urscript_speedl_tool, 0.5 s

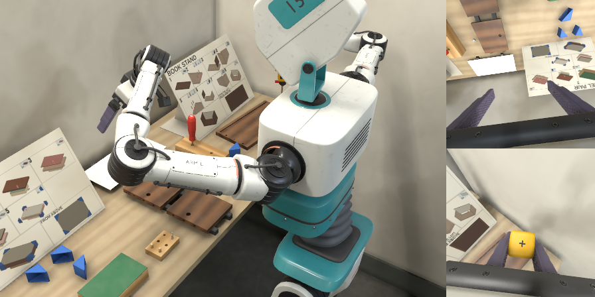R 244 946 1842, 4 86 51, 100 -1 -6, 42. L -286 765 1194, -48 82 32, -55 0 -83, 128. Base. Camera 1947, 0 59 81, 100 0 0

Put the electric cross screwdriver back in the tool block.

speedl(in_tool([0.029, -0.003, -0.064, 0.01, 0.00, -0.01]), a=5) # right
rq_move(191) # right
speedl(in_tool([0.000, 0.000, 0.000, 0.00, 0.00, 0.00]), a=5) # left
rq_move(0) # left
set_base([0.000, 0.000, 0.000])
